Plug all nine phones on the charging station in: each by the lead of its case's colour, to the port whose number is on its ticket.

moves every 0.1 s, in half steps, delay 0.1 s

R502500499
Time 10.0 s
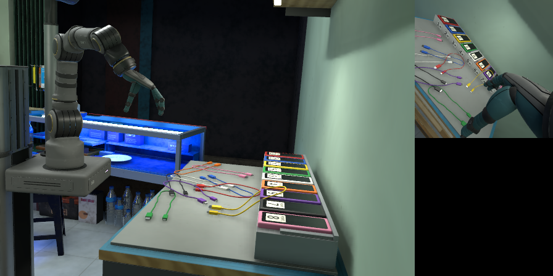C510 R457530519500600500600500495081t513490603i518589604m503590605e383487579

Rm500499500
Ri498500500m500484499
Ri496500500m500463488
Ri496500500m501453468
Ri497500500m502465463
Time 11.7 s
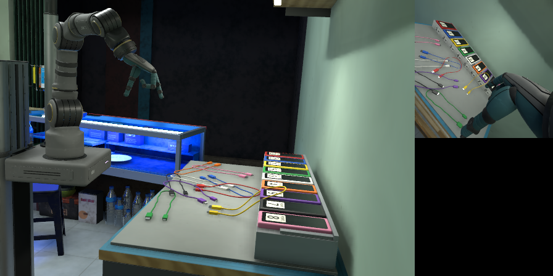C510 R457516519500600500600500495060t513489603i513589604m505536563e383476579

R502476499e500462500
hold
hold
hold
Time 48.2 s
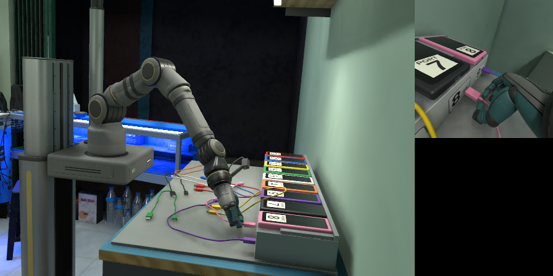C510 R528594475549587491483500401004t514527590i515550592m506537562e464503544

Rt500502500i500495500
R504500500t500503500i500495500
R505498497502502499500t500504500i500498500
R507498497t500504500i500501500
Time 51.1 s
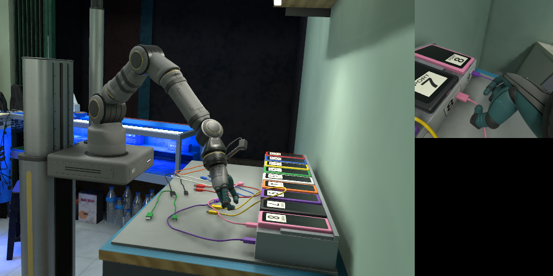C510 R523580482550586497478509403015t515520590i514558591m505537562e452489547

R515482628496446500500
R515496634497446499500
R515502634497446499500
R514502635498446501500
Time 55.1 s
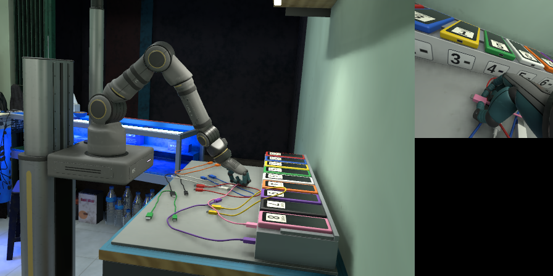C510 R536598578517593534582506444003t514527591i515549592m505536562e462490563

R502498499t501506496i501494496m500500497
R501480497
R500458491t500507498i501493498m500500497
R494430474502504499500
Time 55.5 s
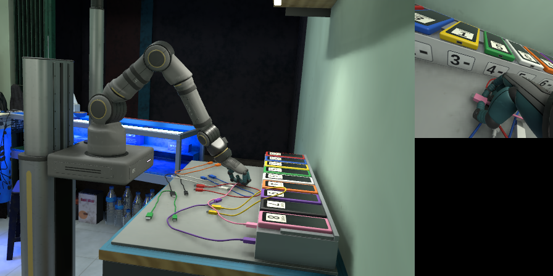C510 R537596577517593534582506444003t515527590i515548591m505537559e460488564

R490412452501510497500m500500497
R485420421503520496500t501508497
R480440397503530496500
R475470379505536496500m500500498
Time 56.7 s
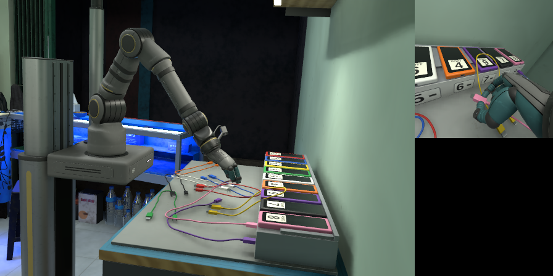C510 R525581516543588520535504406003t515527590i515548592m505538553e445482552

R475500368499540494500
R475502368499540494500
R474502371499540494500
R473500369498538492500
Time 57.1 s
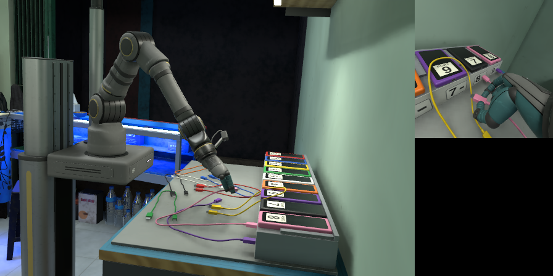C510 R522581495549586510515503401003t515527590i515548592m505538553e447485548

R474500371497538493500
R475502368497540493500
R477504372497540495500e556548498
R490502392497532495500e554550497
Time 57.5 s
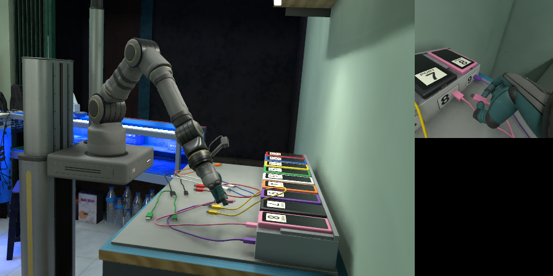C510 R517581471554584497491502400003t515527590i515548592m505538553e454492545

R508504419496520497500
R521506441496512497500
R531508454499508498500
R544506470
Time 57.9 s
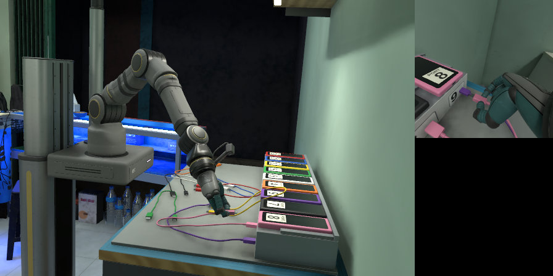C510 R519583458554583490481501402003t515527590i515548592m505538553e456499539

R541504485500502500500
R526502494
R510500498
hold
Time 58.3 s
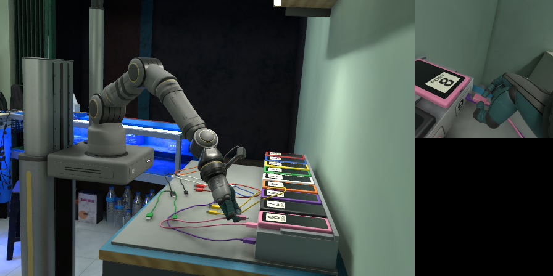C510 R525583456554583490480501402003t515527590i515548592m505538553e456504535

hold
R509496500491500504500
R517494499484498508500
R524494500480498509500
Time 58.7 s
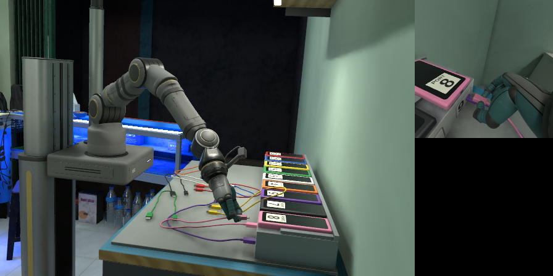C510 R526583456553584486480496402003t515527590i515548592m505538553e458504537

R523496498484498508500
R519496498
R513498498
R510498498
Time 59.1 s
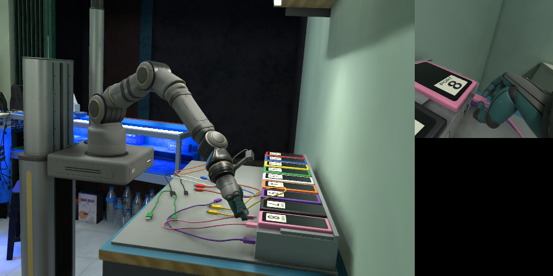C510 R529582456550585481482489402003t515527590i515548592m505538553e461506538

R508500498
R508500498
hold
hold
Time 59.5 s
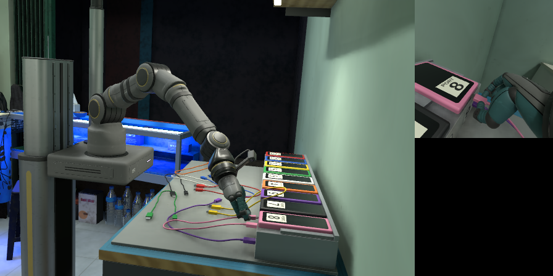C510 R530582455550584481481489402003t514527590i515548592m505538553e461507538

hold
R501500502
R495500503
R495502503506500499500
R496502502513500498500
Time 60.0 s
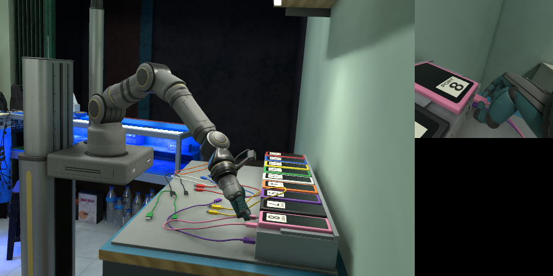C510 R530583455550584481481489402003t515527590i515548592m505538553e461507538

R502500499513500498500
R504498498508500498500
R506500499
R508498498
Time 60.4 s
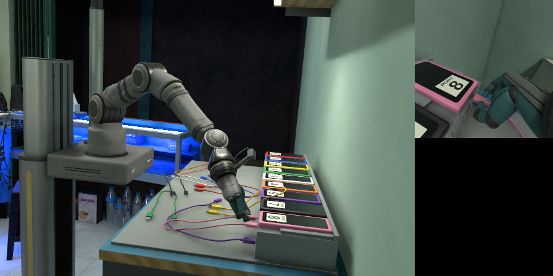C510 R530583456551585486481495402003t515527590i515548592m505538553e459507535

hold
hold
hold
hold
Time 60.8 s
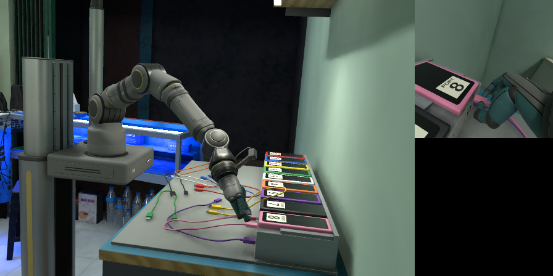C510 R530583455551585486481496402003t514527590i515548592m505538553e459508534

hold
Rt501510495i502490494
R505500502t502516491i503484489m500500501
R507500501500504500500t504521487i505480485
R510500502500508500500t504521487m500500499
R512500501502512499500t504522486i504479484m500500499
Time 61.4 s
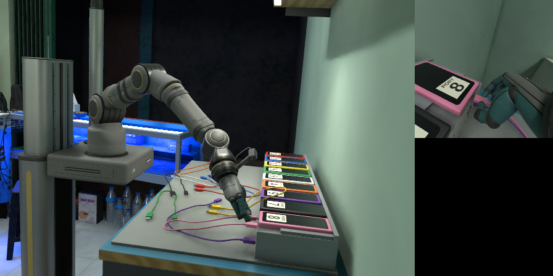C510 R530583455551585486480496402003t513528590i516548592m505538554e459508534

R512498503504514498500i505479484
R513498500505514497500
R513500500505512497500
R511500499504508498500
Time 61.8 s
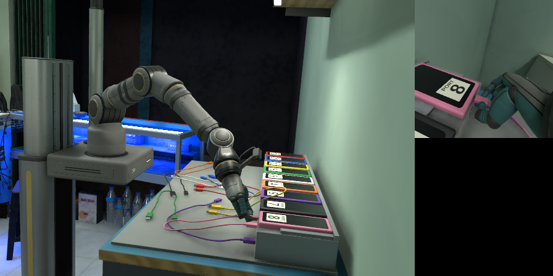C510 R532582455550585484472498404002t512528590i515549593m505538553e460510534

hold
R507500501
hold
hold
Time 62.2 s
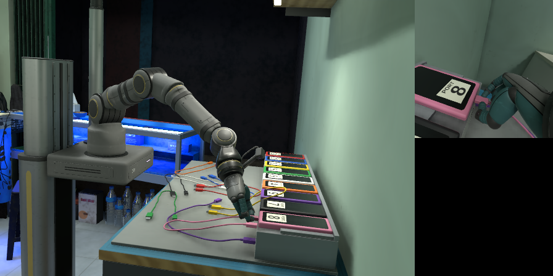C510 R532582455550585483469499405002t512528590i515549593m505538553e460511534

R505500502t503512494i502488493
R503500501t499500500i500499500
R503500501500500500500t500499500i499501500
Rt500497500i497502500
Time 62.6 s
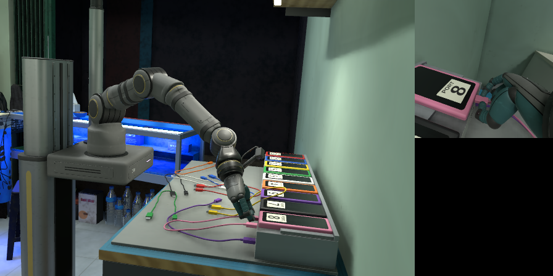C510 R532582455550585483469499405002t511528590i517549593m505538553e460510534

R497500504501496502500t501497500i499502500
R489500505501490502500t500497500i499503500
R478498504502480504500t500497500i500504499
R472498507503476505500t501499500m500499503
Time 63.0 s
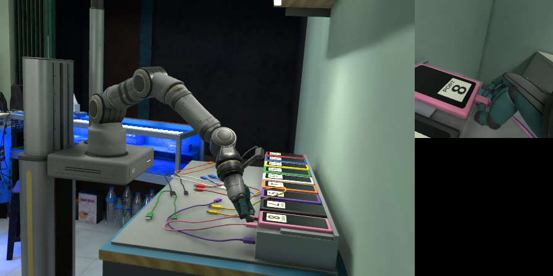C510 R531583456550585485473500404007t512525590i515552593m505538553e458508534

R478498504502482504500t502500500i500502499m500499506
R490498502501490502500m500499506
R498498501t502500501m500500505
Rm500500504
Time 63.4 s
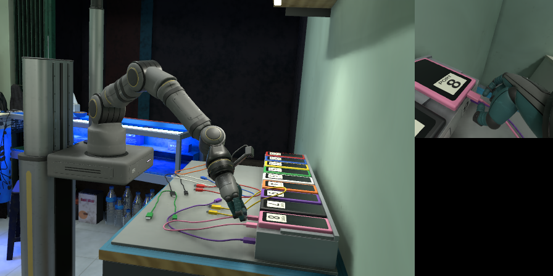C510 R528582457550586491483500402008t513524590i515555592m505536559e455506533

hold
Rt500502500i500497500m500500502
R500502500501500502500t500505500i500495500
R498502501i500495500
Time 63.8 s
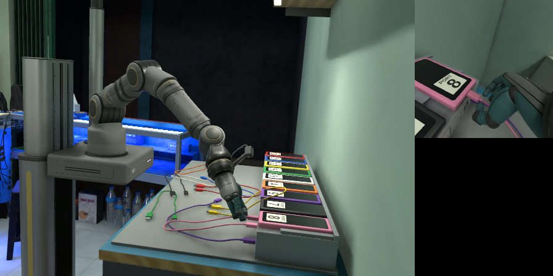C510 R528582457550586491483500402006t514526591i515552592m505536562e455506533

Ri501495500
R501500502i501495500
Rt500501500i500495500
Rt500503500i500495500
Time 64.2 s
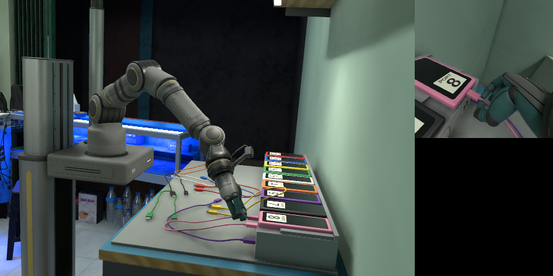C510 R528583457549587491483500402000t514529591i516546592m505536562e455506533

R502500499t500504500i500500499
Rt500500499i500499499
R506500499t501507496i501492496m500500499
R508500498500502500500t502513492i503486492m500500497
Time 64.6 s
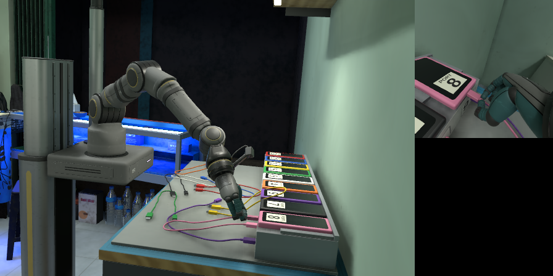C510 R528583457549587491483500402000t514531590i516544592m506536562e455506533

R513498498502506499500t503516490i504484489
R515498499504508500500t503518489i504483487m500500497
R518500500506512499500m500500497
R520500499508512498500
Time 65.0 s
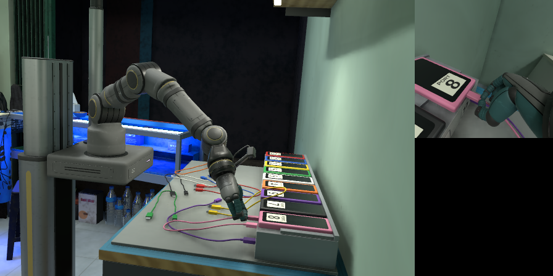C510 R528583456548587491478502403000t514532590i516544591m506536558e456508532

Rm500500497
hold
hold
R510502502t503517489m500500498
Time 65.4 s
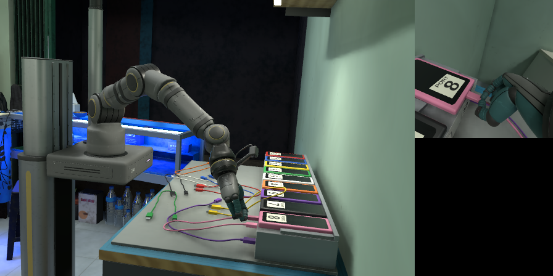C510 R528583456548587491474505404000t514532590i516544591m506536556e456509531

R502502504t502511493i502489492m499500500e502488510
R500502504t501500498i500503498m500499503
R498498505t500490500i498512500m500500507
R483486506t500488501i498514500m500500505
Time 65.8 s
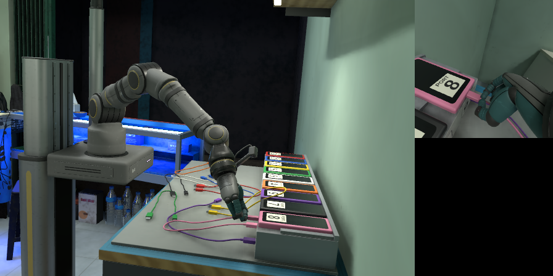C510 R528583457549587491475505403000t514530589i516548590m505536558e456507533

R466472512500502500500t500487502i498511501m500501504
R456464539500512500500t500495501i499504500
R459466568500526500500t500499500
R472478591500548500500t500502500
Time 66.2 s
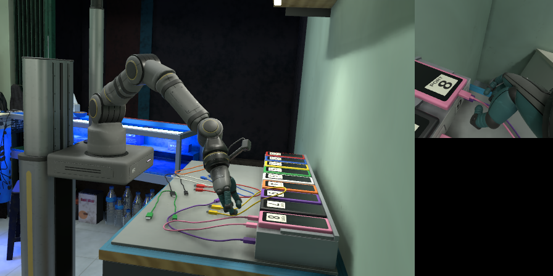C510 R522578462549587488469505405015t514520591i514558591m505537562e454498538

R482488597498564501500t500501500
R489498598499576503500
R493500596499578503500
R493502596499580503500
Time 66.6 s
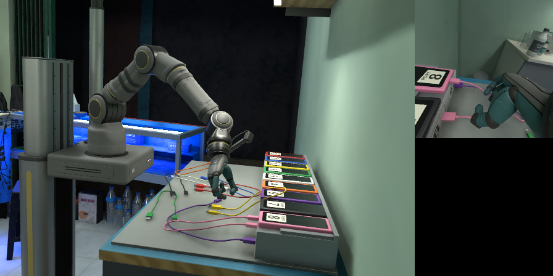C510 R518576478539587469433504426014t514521591i514558591m505537562e460494549

R495500596499580503500
R495500596499580503500
R495500596501580502500
R493502596501580502500
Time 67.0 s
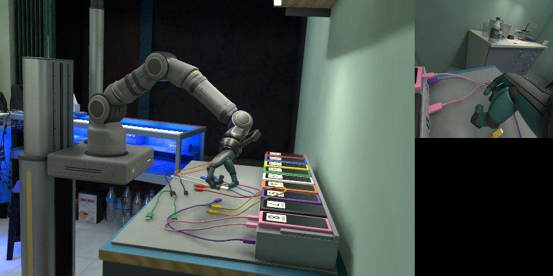C510 R517576494520586454406503465014t514521591i514558591m505537562e467500554

R493502596501580502500
R490502596501580502500
R490502596502580504500
R488502596502580504500
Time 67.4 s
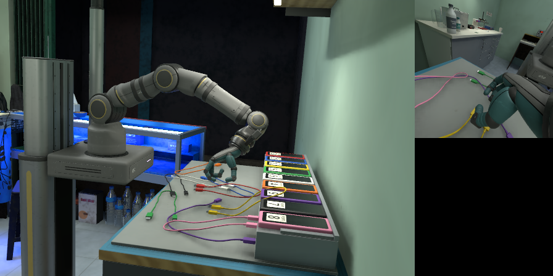C510 R514576511496586450401503513014t514521591i514558591m505537562e473509556

R488502596502580504500e515548489
R487500595501580502500e506538475
R488500592503580501500e496528464
R490500591503580501500e491520462
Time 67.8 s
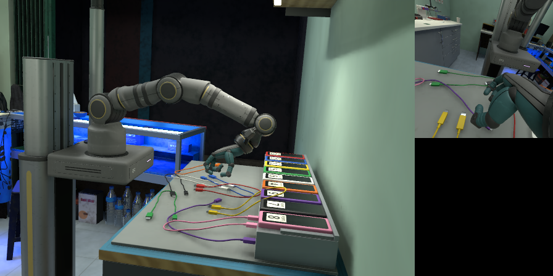C510 R511577528473586457418502557014t514521591i514558591m505537562e475515553

R494500589503582501500e485512459
R496500588503582501500e478502453
R497502588503580501500e466498443
R499508587503580501500e457500434
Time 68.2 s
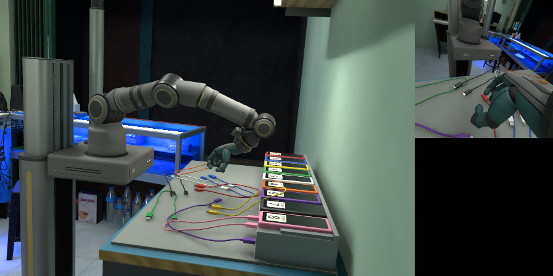C510 R510577544456586475454502589014t514521591i514558591m505537562e471516545

R499516587503580501500e450504428
R498534583503572501500e450510433
R497552577504562500500e456524439
R495562564504540498500e472534456
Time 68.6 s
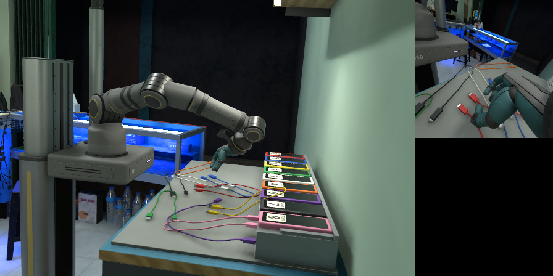C510 R509584561449586499499501600014t514521591i514558591m505537562e463517534

R496558548504522498500e486540471
R499538529e495530485
hold
hold
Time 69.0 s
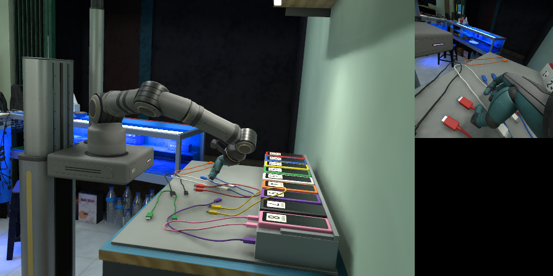C510 R509590566450586502505500600014t514521591i514558591m505537562e462523530

hold
R500500500
R497504499498502501500
R477518498489504501500e482498484
R457534498479506501500e465496472
